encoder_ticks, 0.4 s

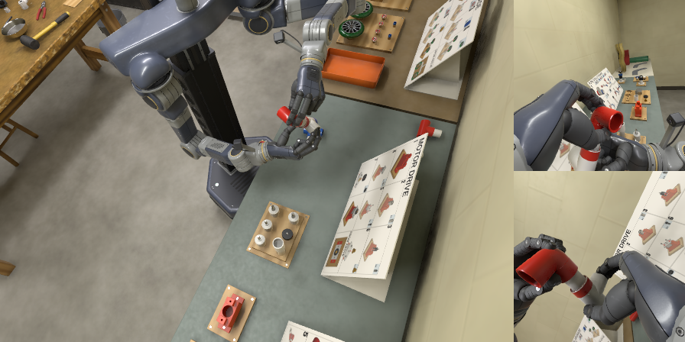R joints -12 6 3 107 89 -34 26, 488 10 288, 8 93 37, 99 -11 4, 44, tips 17 13 125, 23 71 125, 6 74 126, -10 43 56, -22 42 51. L joints 44 93 -70 108 89 -37 40, 470 -35 362, 5 -66 -75, -75 47 -47, 26, tips 15 -25 124, 23 -66 125, 7 -65 125, -10 -43 56, -22 -42 51. Torso joints 557. Base. Camera 886 -389 1072, -45 22 -87, 68 72 -16
1913,2119,2078,3267,3056,1660,2346,44,17,13,125,23,71,125,6,74,126,-10,43,56,-22,42,51,2549,3106,1257,3272,3060,1623,2506,26,15,-25,124,23,-66,125,7,-65,125,-10,-43,56,-22,-42,51,557,0,0,2048

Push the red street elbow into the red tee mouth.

1911,2118,2077,3267,3054,1663,2346,53,16,8,125,23,76,125,7,79,126,-10,43,56,-21,42,51,2548,3107,1257,3273,3058,1624,2508,10,19,-57,113,21,-48,119,6,-51,118,-10,-42,56,-21,-42,51,557,0,0,2048
